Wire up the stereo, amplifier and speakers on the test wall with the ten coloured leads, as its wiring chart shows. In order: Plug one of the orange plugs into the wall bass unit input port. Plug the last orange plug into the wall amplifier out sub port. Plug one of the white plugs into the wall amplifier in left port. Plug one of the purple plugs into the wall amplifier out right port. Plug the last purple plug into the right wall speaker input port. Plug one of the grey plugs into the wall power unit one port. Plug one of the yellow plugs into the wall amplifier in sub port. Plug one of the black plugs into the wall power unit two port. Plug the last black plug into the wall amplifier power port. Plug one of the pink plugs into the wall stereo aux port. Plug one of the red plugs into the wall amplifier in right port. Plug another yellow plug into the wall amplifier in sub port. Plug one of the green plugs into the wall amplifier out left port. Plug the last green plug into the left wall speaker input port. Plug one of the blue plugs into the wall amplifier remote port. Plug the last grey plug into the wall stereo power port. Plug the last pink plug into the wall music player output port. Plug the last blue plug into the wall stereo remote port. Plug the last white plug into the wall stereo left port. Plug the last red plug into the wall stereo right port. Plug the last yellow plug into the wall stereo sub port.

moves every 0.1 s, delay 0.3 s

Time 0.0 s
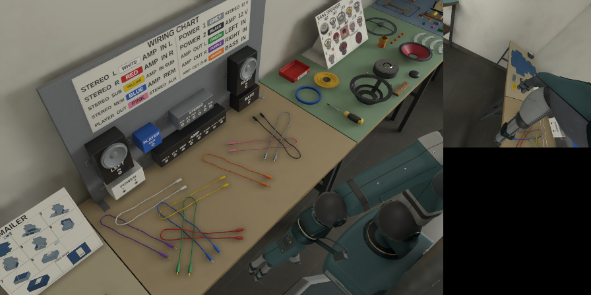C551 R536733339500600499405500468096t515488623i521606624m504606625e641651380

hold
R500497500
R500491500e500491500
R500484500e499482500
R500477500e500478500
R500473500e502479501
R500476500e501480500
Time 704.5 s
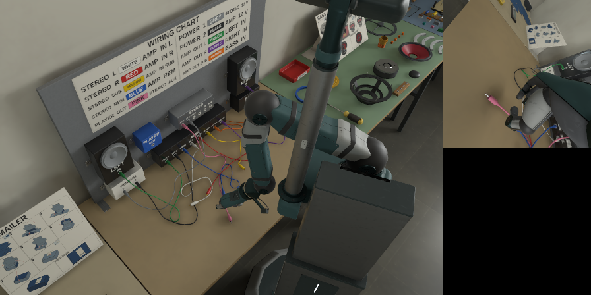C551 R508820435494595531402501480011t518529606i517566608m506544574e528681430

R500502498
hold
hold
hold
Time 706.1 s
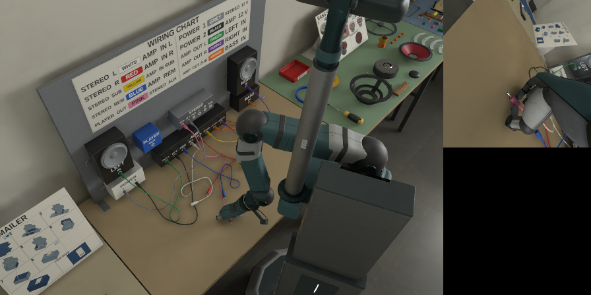C551 R508834433493595530402499479011t518529606i517565608m506544574e523697429

Rt500501500i500496500
Rt500502501i500496501
Rt500503501i500496501
Rt500499500i500500501
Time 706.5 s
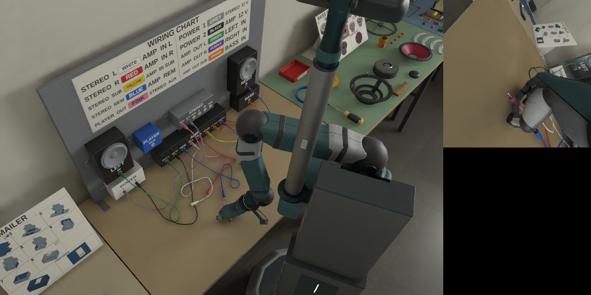C551 R507835433493595530402499479003t518534606i518560607m506544574e523697429

R501501500499501499500t500500499i500500499m500500498
R501501500496505499500t500501499i500498499m500500497
R501501501493509499500
R501501501492511498500m500500498
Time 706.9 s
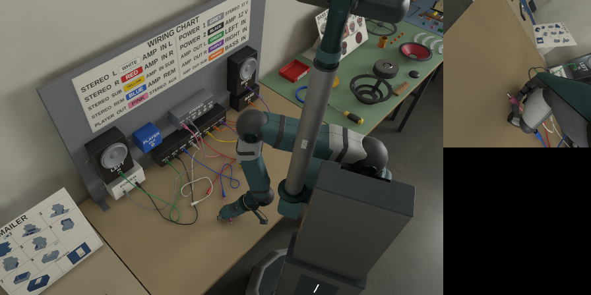C551 R507834433493595530402499479002t517534607i518558608m506544574e523696429

R500501501491512499500m500500498
R500501501491512500500t501502499
R501500501491512500500
R501500501491513500500
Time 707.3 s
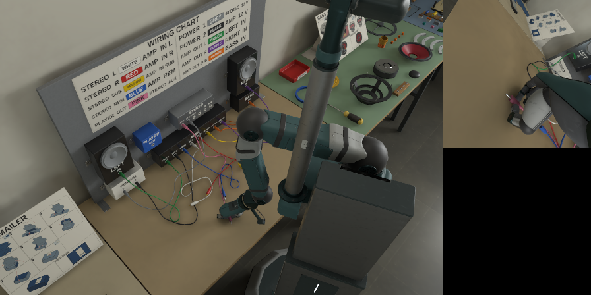C551 R508835433498598520400500492002t517534606i518558607m506544571e523695430

R500501501491513501500
R500501501491513501500
R501500501491513501500
R501500500491513502500
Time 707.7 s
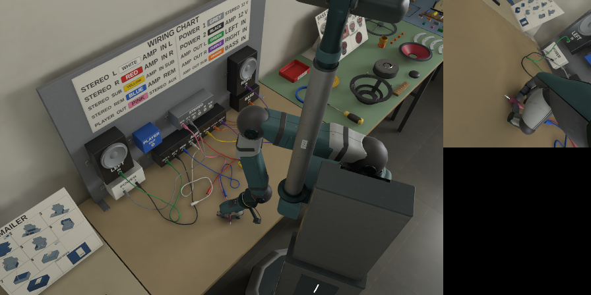C551 R508835432501600507401500511001t518534606i518557608m506544569e524695432

R501501500492512503500
R500501501492512503500
R501500501492512503500
R501500500492512504500
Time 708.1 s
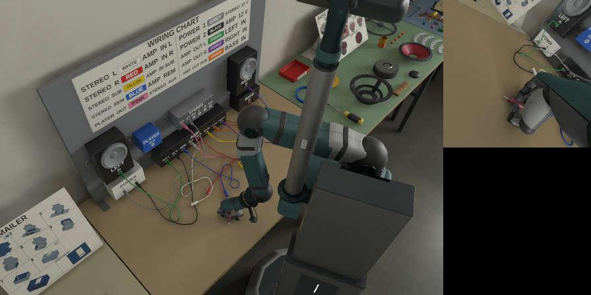C551 R508835432498600493405500531001t518534606i518558608m506544569e524695433

R501501500492512505500
R501501500492511505500
R501500500493511505500
R500501501493510505500
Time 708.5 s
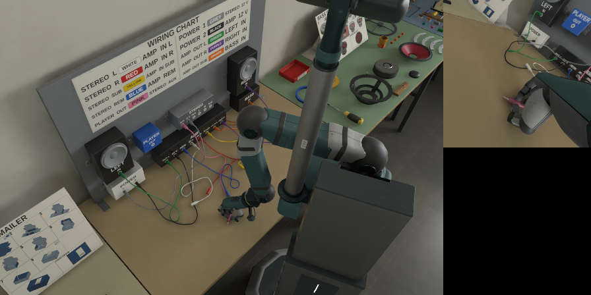C551 R508835431490598482412500548001t518534606i518558608m506544569e524697434

R500501501493510505500
R501500500493509505500
R501501500493509506500
R500501500493509507500
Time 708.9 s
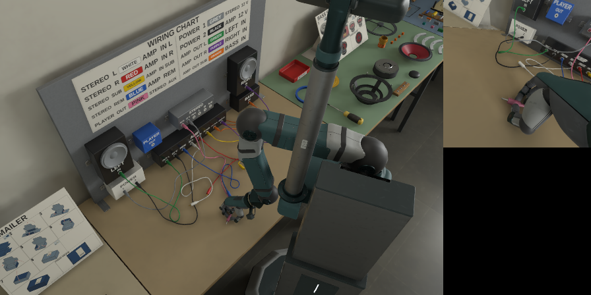C551 R508835431479594474421500561001t518534606i518557608m506544569e524700435

R500501500494508507500
R501501500494507506500
R501501500495507506500
R500501500497504504500
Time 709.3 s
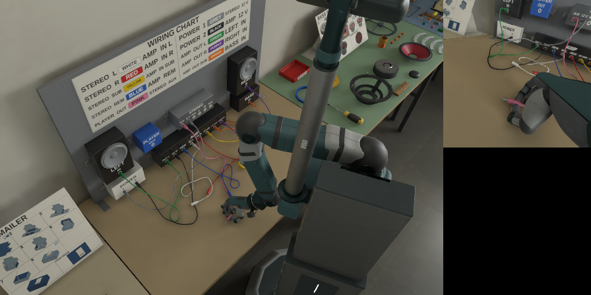C551 R507835431467589468430500572001t518534606i518558608m506544569e523704436

hold
hold
R500500500500500500500
Rt500504499i501496498
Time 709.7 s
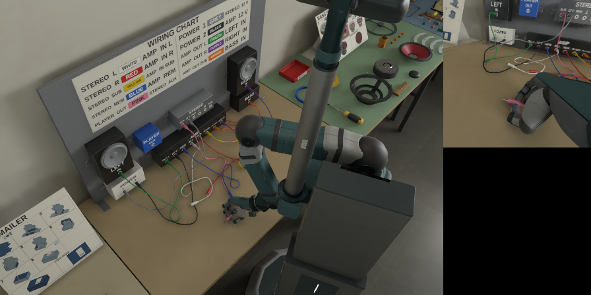C551 R507835431458584465436500577001t518534606i518558608m506544569e523709436

R500498500t501507497i502492496m500500498
R500495500t500506498i501494497m500500497
R500492500t500505498
R500490500i500496498m500500497
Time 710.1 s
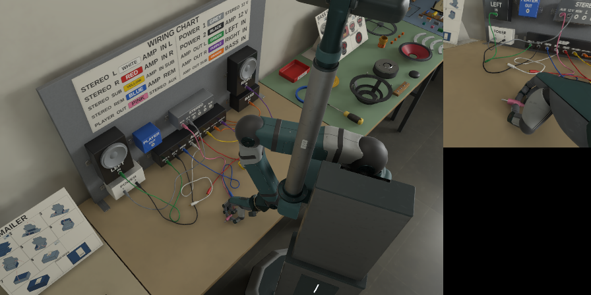C551 R507835431458584465436500577001t518535606i519557607m506544569e523709436

R500487500t501505498m500500497
R500484500
R501484500m500501498
R501485500
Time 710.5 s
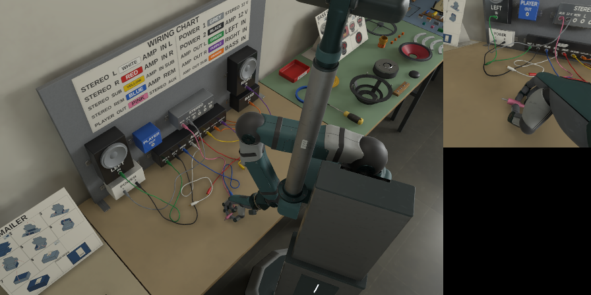C551 R507831431458584465436500577000t517535606i519556607m506544565e523705436

R500487499
R499491499
R500496500
hold
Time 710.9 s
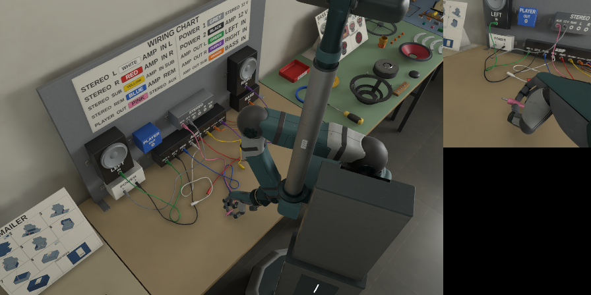C551 R507824431458584465436500577001t518535606i519556607m506545563e524698436

hold
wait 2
R495494503496504499500
R489489507492508499500
R484485510489511498500
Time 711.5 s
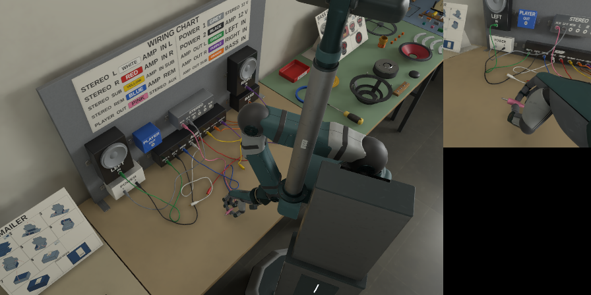C551 R507822431458584465436500577001t518535606i519556607m506545563e524696435

R481483511487513497500
R478480513485516497500
R475477516483519497500
R473474517482521497500t501506497i501495497
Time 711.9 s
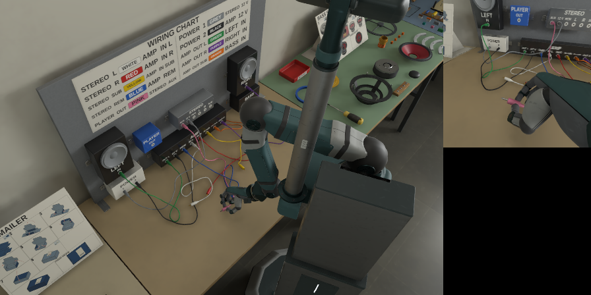C551 R503818433456581461444509583001t518535606i519556607m506545563e526689436

R472473517482521496500t501508496i501494496
R472473518483522496500t501509496i501493496
R472473518484522496500t501510495i502492495
R472473517484523495500t501511495i502491495
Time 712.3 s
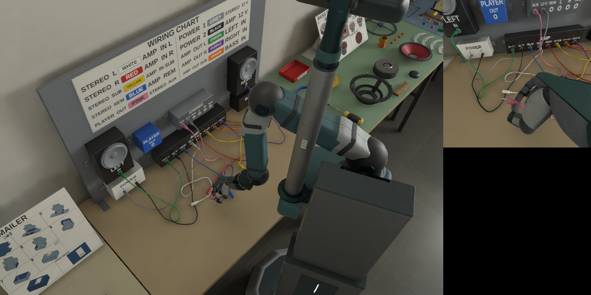C551 R491808439447572455470533589001t518535606i519556607m506545563e532675436

R471472517484523495500t501511494
R471472516485523495500i501490494
R471472516486524495500
R470472516487524495500
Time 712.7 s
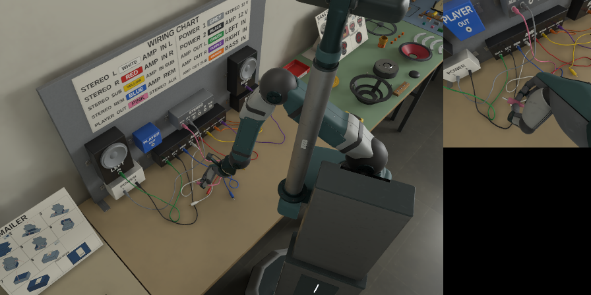C551 R478796446436564458503557582000t518536606i519556607m506545563e539664436

R470473516487524494500
R469478518489523494500
R468485520491520495500
R470500523495514497500
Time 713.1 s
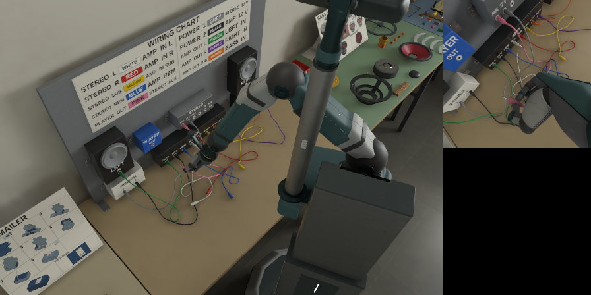C551 R465784454427561469534572561000t518536606i519556607m506545563e542659435

R473514525498507499500
R476518524500503501500
R480515521500502501500
R484510518500502501500
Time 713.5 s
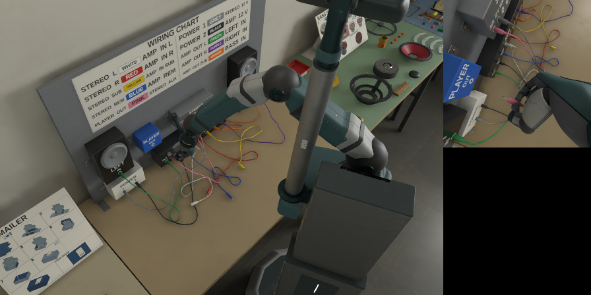C551 R451778463424563483554575538000t518536606i519556607m506545563e539665437

R486506515
R490503511t501509496i502492496
R494502507500501500500t501505498i501495498
R497501504t500504498i500496498
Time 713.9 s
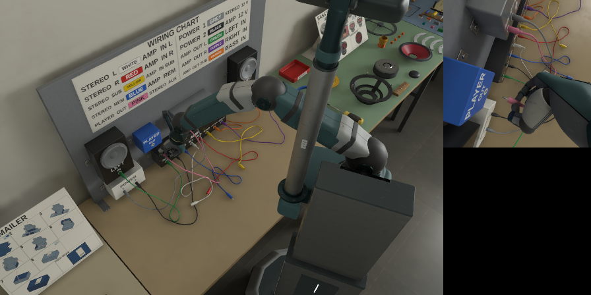C551 R441784472424563486556575535000t518536606i519556607m506545563e533677442

R498500502
hold
hold
hold
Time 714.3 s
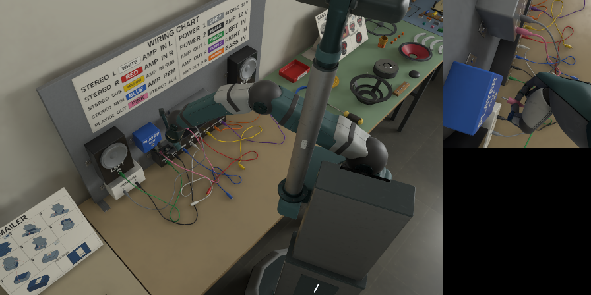C551 R438785476423563487556575535000t518535606i519557607m506545563e531681443

hold
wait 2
R499500501500498499500
R498500503501497498500
R497500504
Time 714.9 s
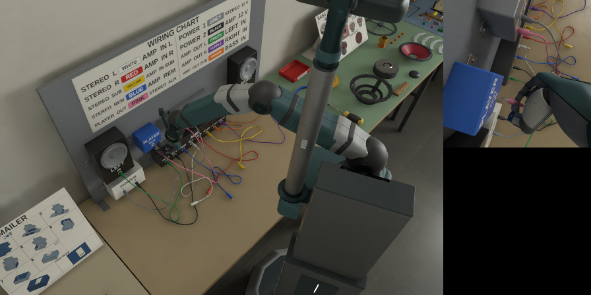C551 R438785476423563487556575535000t518535606i519557607m506545563e531682443

R496500504
R496500503
R497500503
R498498505
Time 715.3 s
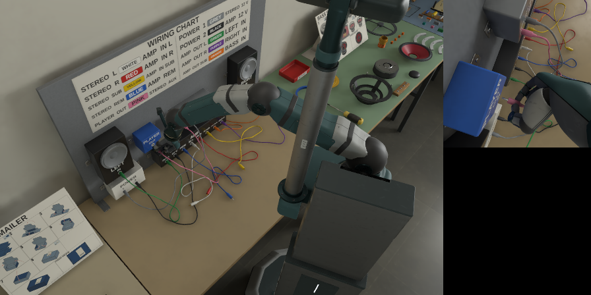C551 R437786477425564485556574537000t518535606i519557607m506545563e531683444

R498498505
R499498503
R499499502i501495497
Rt502506497i501494497
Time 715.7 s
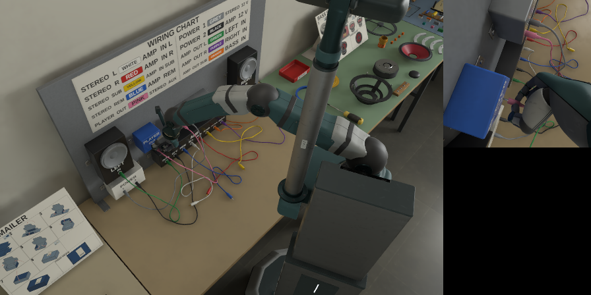C551 R435785479425564485556574537001t517535606i519557607m506545563e530685445

Rt502508496i501493496
Rt502510495i502490495
R499499501t503516490i503485490
R498498501t504520488i504482488
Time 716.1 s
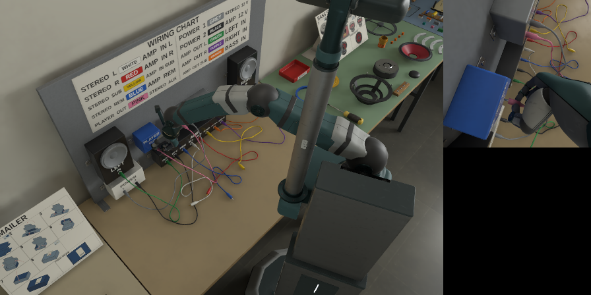C551 R435785480425564485556574537000t517535606i519557607m506545563e530686445

R496498503t504521487i504482487
R495497505i504481487
R495498506
R495499507
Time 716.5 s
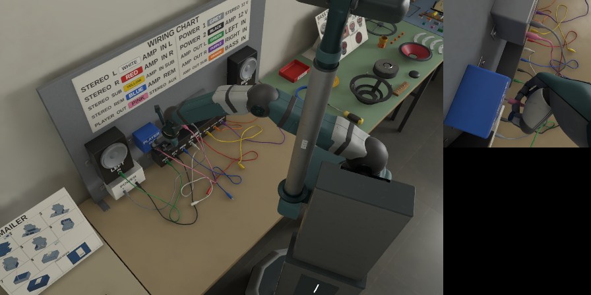C551 R435785479425564485556574537000t517536606i519557607m506545563e530686445

R494500507
R493500506
R493500506
R493499505
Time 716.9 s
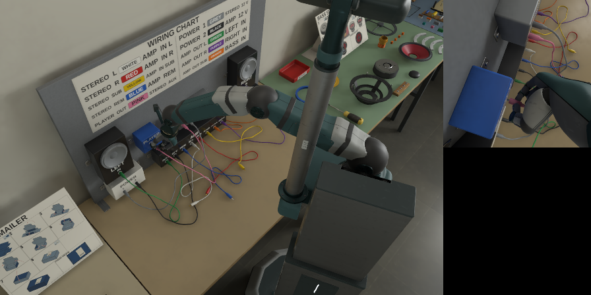C551 R434785481425565485556574537000t516537606i518557608m506545563e530688445

R495498504
R494497504
hold
R495498504
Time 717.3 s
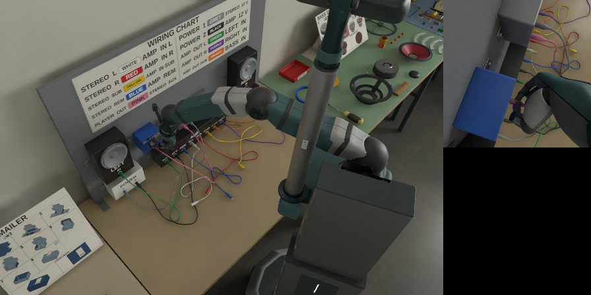C551 R433785482425565485557574537000t515537606i518557608m506545563e529690446

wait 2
R498498502t505516490i504483489
R500499500t504515491i503484490
R501499499t504513492i503485491
R501499499t504513493i503486492
Rt503512493i502487492
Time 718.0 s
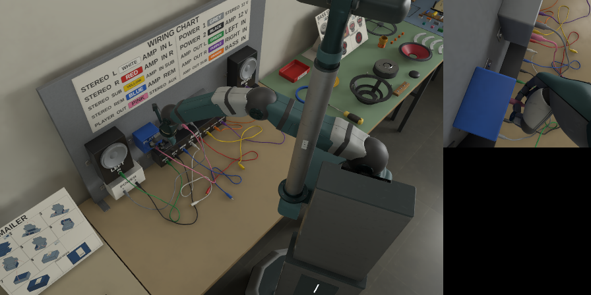C551 R433785482425564486556574537000t515537606i518557608m506545563e529689446

R499499500t502509495i502490495
Rt501503498i501496498
Rt500499500i500501500
Rt500496501i499503500
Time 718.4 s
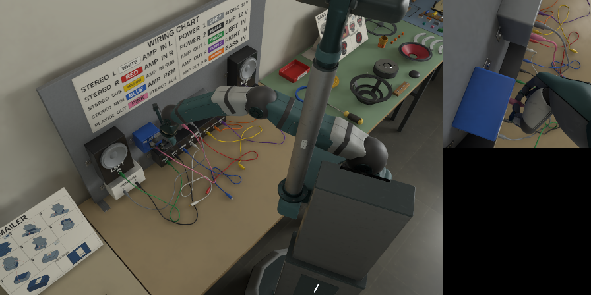C551 R433785481425564486556574537000t516537606i518557608m506545563e530688446

Rt500495501i500505500
Rt500492500i499507499m500499505
Rt501495500i499507499m500498507
Ri499503500m500498508
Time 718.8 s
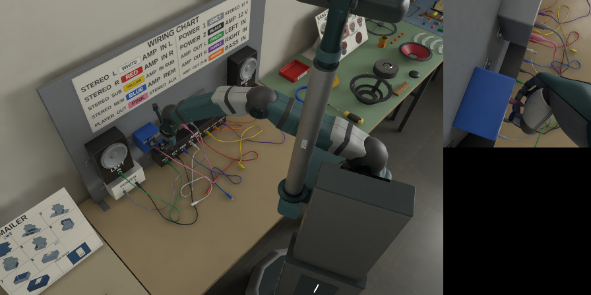C551 R433785481425564486556574537002t516535606i519559608m506545563e530689446

R502499501i499500500m500500506
R505497501m500501504
R508493501i500499500
R512490502500501500500
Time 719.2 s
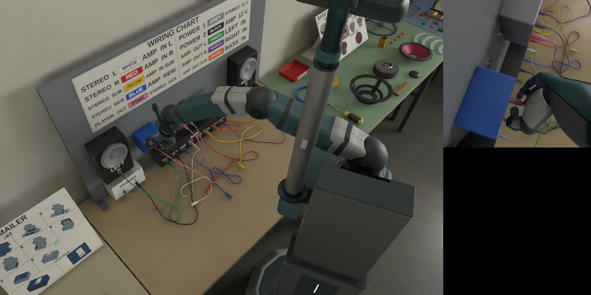C551 R433785481425564486556574537011t517529606i518567608m506543570e530689445

R514488503m500500501
R514488503500501500500
R512489502
R507494501
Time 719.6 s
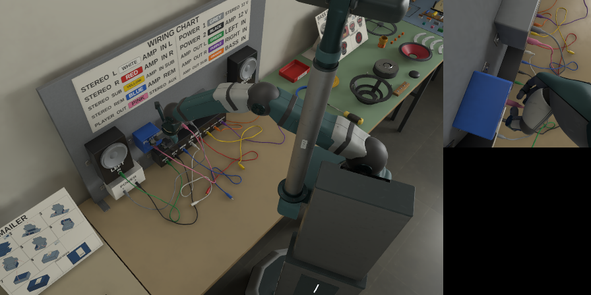C551 R436782482425564486556574536011t517528607i518566608m506544573e531684446

R502498500
hold
hold
R504501499501496500500t500499500i500501500
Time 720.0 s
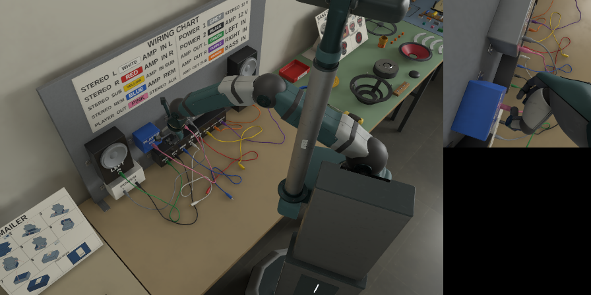C551 R441778483424564487557574536011t517528607i518565608m506543574e534677446

R507503499504490500500
R509505498505486501500
R511506497507483500500
R514507497508479500500
